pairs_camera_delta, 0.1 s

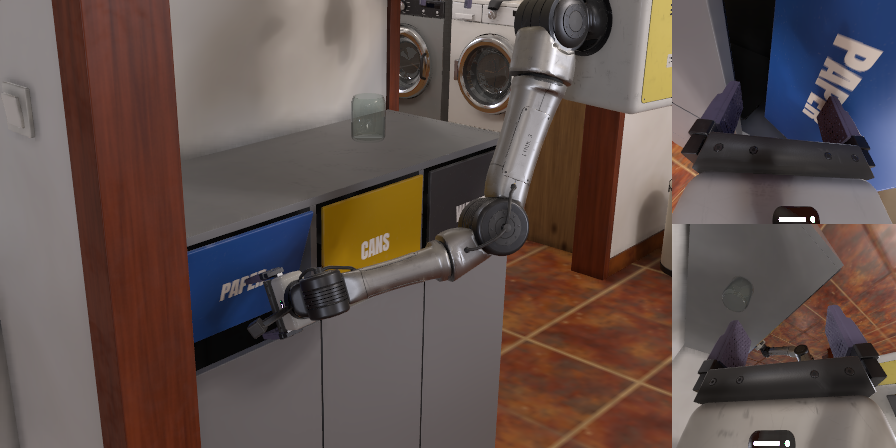R 251 -510 2061, -6 96 27, 100 5 6, 94. L -129 150 1649, -64 17 75, -31 -95 -4, 94. Base. Camera 1444, -1 -94 -35

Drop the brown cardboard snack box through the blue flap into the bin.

R: position x=+0 y=+0 z=+0 | L: position x=+16 y=+6 z=-15 rotation rx=+0.1 ry=+0.0 rz=+0.1 | base forward=+0 left=+0 turn_left=+0.0
